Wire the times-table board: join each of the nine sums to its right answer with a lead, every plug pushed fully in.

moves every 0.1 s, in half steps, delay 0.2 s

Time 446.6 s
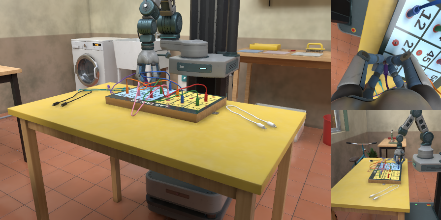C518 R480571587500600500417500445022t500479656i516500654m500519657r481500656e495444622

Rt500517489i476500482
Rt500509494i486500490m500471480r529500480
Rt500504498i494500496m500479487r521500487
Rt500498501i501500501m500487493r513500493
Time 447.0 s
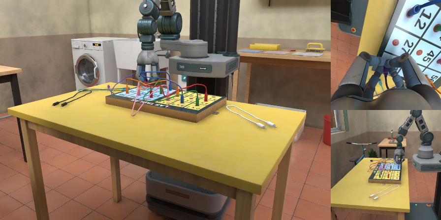C518 R480571587500600500417500445008t500489651i505500648m500516655r483500655e495444622

Rt500492504i509500505m500496498r505500498
Rt500490505i514500507m500501500r499500500
hold
Rt500506497i493500496m500484492r515500492
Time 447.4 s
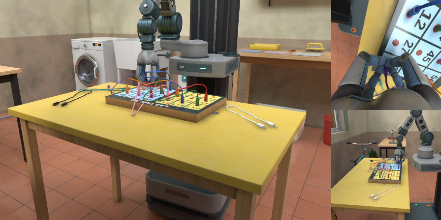C518 R480571587500600500417500445013t500485653i508500650m500518656r482500656e495444622

Rt500520488i474500482m500469480r530500480
Rt500525484i466500474m500463472r537500473
Rt500517489i476500481m500465473r535500474
Rt500515491i478500484m500466474
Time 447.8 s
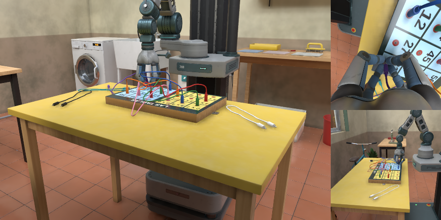C518 R480571587500600500417500445009t500488651i506500649m500516655r483500655e495444622

hold
Rt500514491i479500484
Rt500509494i485500489m500472481r529500481
Rt500504498i492500495m500479488r521500488
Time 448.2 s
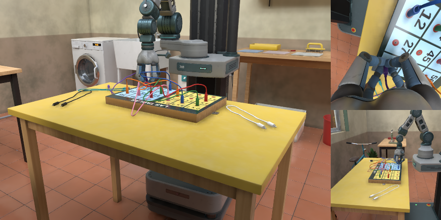C518 R480571587500600500417500445008t500489651i506500648m500516655r483500655e495444622

Rt500498501i501500500m500487493r513500493
Rt500493504i509500504m500496498r504500498
Rt500490505i513500507m500501501r499500501
Ri511500506
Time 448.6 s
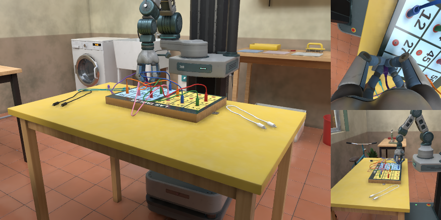C518 R480571587500600500417500445011t500487652i507500649m500517655r483500655e495444622

Rt500507496i491500495m500483491r516500491
Rt500521488i472500481m500468479r531500479
Rt500525485i466500475m500463473r536500473
Rt500516490i477500482m500465474
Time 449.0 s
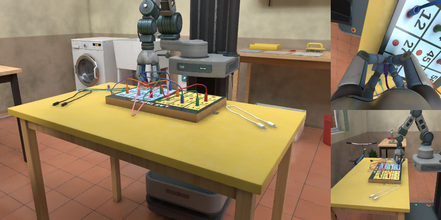C518 R480571587500600500417500445014t500484654i512500652m500517656r483500655e495444622

Rt500509494i484500489m500472481r528500481
Rt500503498i492500495m500480488r521500488
Rt500497501i500500499m500488493r513500493
Rt500492504i508500504m500497498r504500498
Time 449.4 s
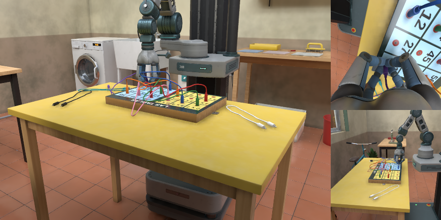C518 R480571587500600500417500445007t500489651i507500649m500515655r483500655e495444622

Rt500490505i513500506m500502501r499500501
hold
Rt500507496i491500495m500484491r516500492
Rt500521488i472500481m500469479r531500479
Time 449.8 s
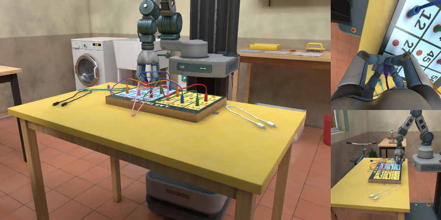C518 R480571587500600500417500445019t500480656i515500653m500518656r482500656e495444622

Rt500525485i466500475m500466474r534500474
Rt500516489i475500480m500473479r526500479
Rt500509495i483500488m500481487r517500488
Rt500489507i512500507m500513506r486500507
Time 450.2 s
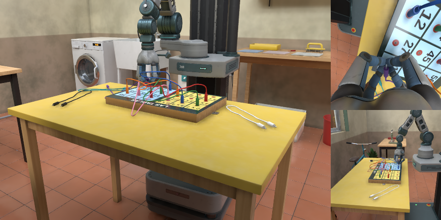C518 R480571587500600500417500445001t500489651i508500650m500509651r492500651e495444622

Rm500514506
Rt500491506r487500506
Rt500499502i505500504
Rt500503500m500503501
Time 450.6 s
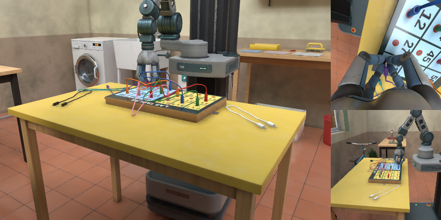C518 R480571587500600500417500445019t500480657i517500655m500519656r482500656e495444622

Rt500504500i504500501m500502501
Rt500500499i500500499m500500499r501500500
Rt500511494i482500490m500482491r518500491
Rt500503500i496500500m500496500r504500500
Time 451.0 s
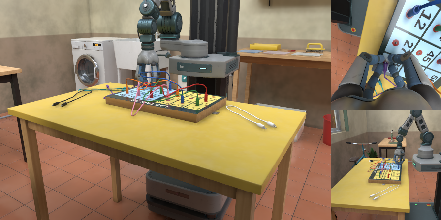C518 R480571587500600500417500445022t500482658i521500658m500523657r478500657e495444622

Rm500494502r502500501
Ri504500504m500508504r493500503
Rt500501499i499500500m500499500r501500500
Rt500504497i495500497m500496497r505500497
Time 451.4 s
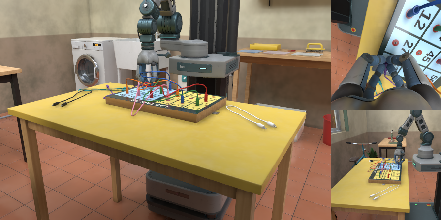C518 R480570587500600500417500445011t500486657i515500656m500516656r484500656e495444622

Rt500505498i494500497m500493497r508500497
hold
hold
Rt500499501i500500501m500499500r502500500
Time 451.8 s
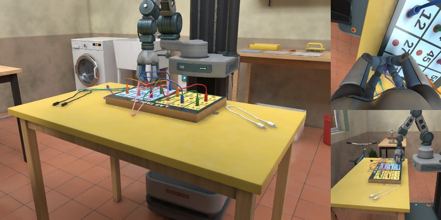C518 R480571587500600500417500445008t500489655i512500655m500517656r485500656e495444622

R500498500t500499500
R502492500
R502476500t500499500i501500500m500499499r501500499
R500454500t500494501i505500500m500503500r496500500
R488440503t500489501i511500501m500508501r490500501
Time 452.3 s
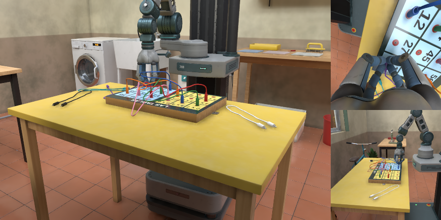C518 R480569587500600500417500445009t500488656i513500656m500516656r486500656e495444623

R468438506t500488501i511500501m500509501r489500501
R447452510m500507501r492500501
R431472513
R439490512
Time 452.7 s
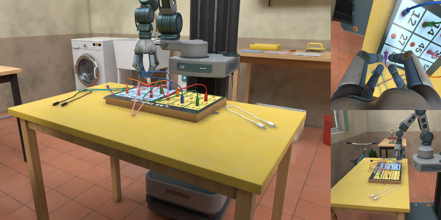C518 R476557588500600500417500445027t500477657i523500657m500523657r477500657e498440632

R460498509
R482500503
R492500501
R496500500500500502500
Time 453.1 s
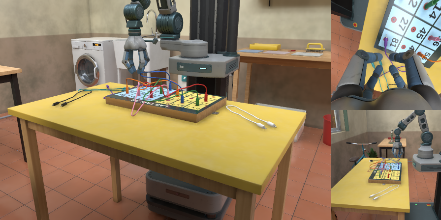C518 R465555590501600500417501445032t500475657i525500657m500526657r475500657e495440633

R498500500
hold
hold
hold
hold
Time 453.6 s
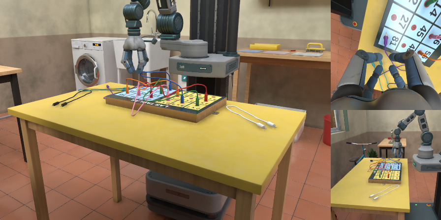C518 R464555590500600500417500445032t500475657i525500657m500526657r475500657e494440633

R502500500500504500500
R508502497502510500500
R518506495502522500500
R528508492500536500500
R533510490500544500500
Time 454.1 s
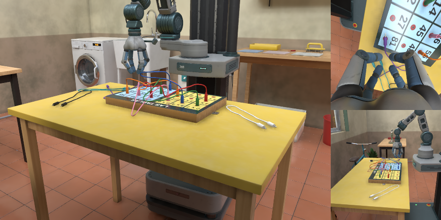C518 R466555589500600501412500452032t500475657i525500657m500526657r475500657e495440632

R537512487500548500500
R535516488500548500500e512506493
R532520492498542500500
R522522495498528500500
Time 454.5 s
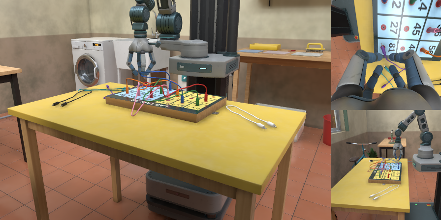C518 R473558587500600501401500484032t500475657i525500657m500526657r475500657e496441631

R510526497500516500500
R504540498
R502548500
R500538500
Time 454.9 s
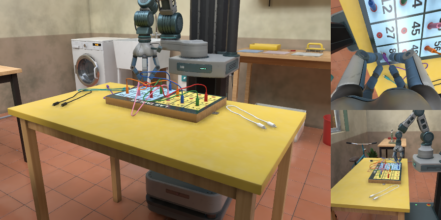C518 R476563586500600501400500498032t500475657i525500657m500526657r475500657e496442628

R500520500
R500512500
R500510500t500505500i496500500m500496500r504500500
hold
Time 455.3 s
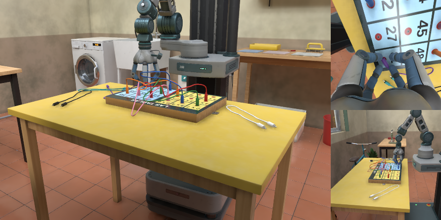C518 R477570586500600501400500498032t500475657i525500657m500526657r475500657e494445623

Rt500505500i496500500m500495500r504500500
R498500500t500505500i496500500m500501500r504500500
Rt500505500i496500500m500501500r504500500
R500498500i496500500r499500500
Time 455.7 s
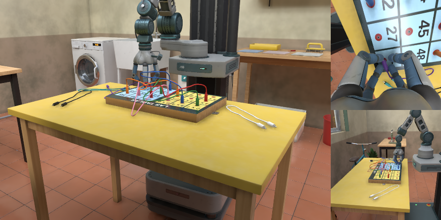C518 R477571586500600501400500498024t500479658i521500657m500522658r478500657e493445622

R500496500t500502498i497500498m500494498r504500498
R500492500t500506496i491500495m500486494r511500494
R500488500t500506496i490500494m500485494r513500494
R500484500t500504498i494500497m500490496r509500496
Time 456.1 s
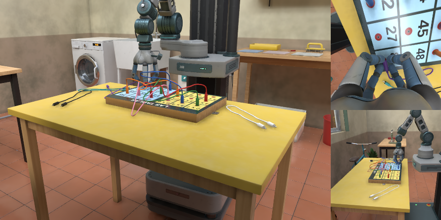C518 R477570586500600500400500498020t500484657i517500656m500522657r480500657e493445622

R500482500t500502499i496500498m500489495r509500496
R500480500r509500496
R500480500
Ri498500499
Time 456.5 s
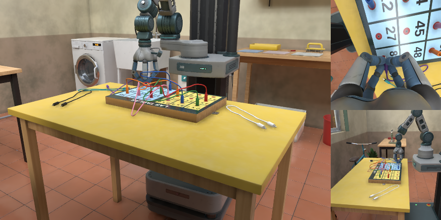C518 R477567586500600500400500498013t500487654i510500653m500520656r482500656e495444624

R500496500
hold
hold
R500494500
R500488500m500488494
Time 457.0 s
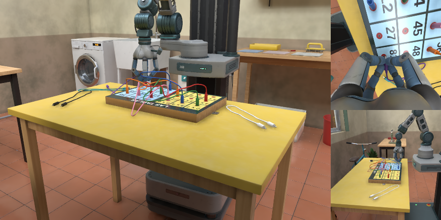C518 R477565586500600500400500498013t500487654i510500653m500520656r482500656e495442626

R502490500504496506500
R504496500511492513500r509501495
R508504499520488525500t500501500r509501495
R510506501527484536500r510501495
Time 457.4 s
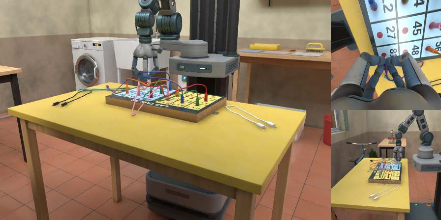C518 R477563587497600503400497496013t500487654i510500653m500520656r482500656e496442627

R510506501531482538500i497500499m500487494r510501495
R508506499528484534500t500502499i496500498m500486493r512501494
R504506500520490523500t500503499i494500497m500484492r514501493
R502504500509494511500t500502499i496500498m500486493r512501494
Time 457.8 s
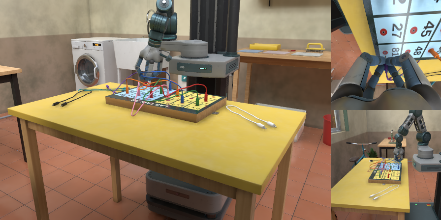C518 R478564587470593521406473481013t500487655i510500653m500519656r483500656e503444613

Rt500501499i499500499m500488494r509501495
R500502500502500502500m500489495r509501496
Rr509501496
Rr509501496
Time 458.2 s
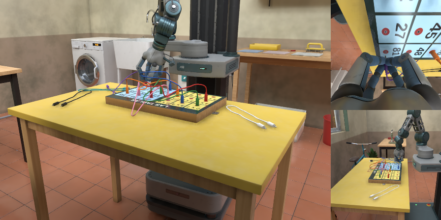C518 R478565587464590524408469477013t500488654i509500652m500519656r483500656e504445609

Rr509501496
Rr509501496
Ri499500500r509501496
Rr509501495
Rr509501495
Rr509501495
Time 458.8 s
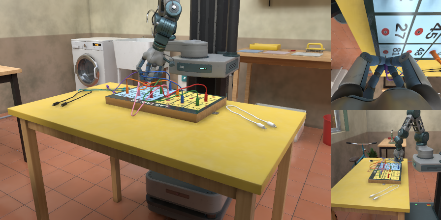C518 R478565587464590525408469477013t500487654i509500652m500519656r483500656e504446608

R500502500r509501495
R502508498r509501496
R504514496r509501496
R502514498r509501496
